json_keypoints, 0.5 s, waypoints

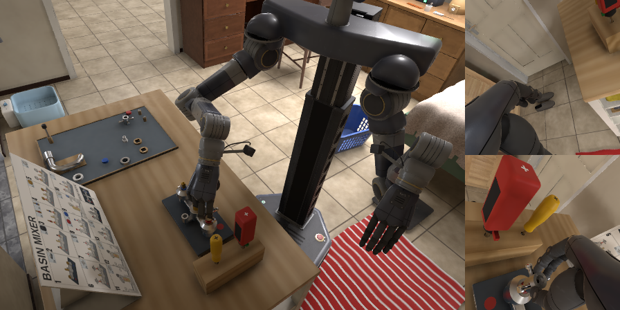R 555 -33 973, 6 3 -100, 89 45 6, 16, tips 15 30 124, 24 62 125, 6 62 124, -10 43 56, -22 41 51. L 346 351 1016, 0 0 -100, -100 0 0, 96, tips 15 12 123, 21 -106 124, 4 -106 125, -13 -107 122, -28 -104 102. Base. Camera 937 320 1693, -58 -43 -70, -62 78 4
{"right": {"points": [548.0, -35.6, 1092.6, 538.5, -40.7, 971.7, 571.1, -24.4, 973.9], "thumb": [15.2, 30.3, 123.5], "index": [23.8, 61.7, 125.2], "middle": [5.8, 62.0, 124.3], "ring": [-9.8, 43.0, 56.1], "little": [-21.6, 41.3, 50.9]}, "left": {"points": [345.9, 351.2, 1136.3, 288.3, 351.1, 1016.1, 404.3, 351.1, 1016.5], "thumb": [15.0, 12.0, 123.1], "index": [21.1, -105.7, 124.2], "middle": [4.0, -106.2, 125.3], "ring": [-12.6, -106.9, 121.5], "little": [-28.2, -104.4, 102.2]}, "base": [0.0, 0.0, 0.000]}

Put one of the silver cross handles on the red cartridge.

{"right": {"points": [547.8, -35.9, 1083.3, 544.5, -37.8, 962.9, 564.1, -28.0, 964.2], "thumb": [17.5, 47.9, 117.4], "index": [22.1, 51.5, 122.1], "middle": [5.4, 55.6, 121.2], "ring": [-9.9, 43.2, 56.0], "little": [-20.9, 40.5, 51.5]}, "left": {"points": [346.0, 351.0, 1136.2, 288.5, 351.0, 1016.0, 404.5, 351.1, 1016.4]}}
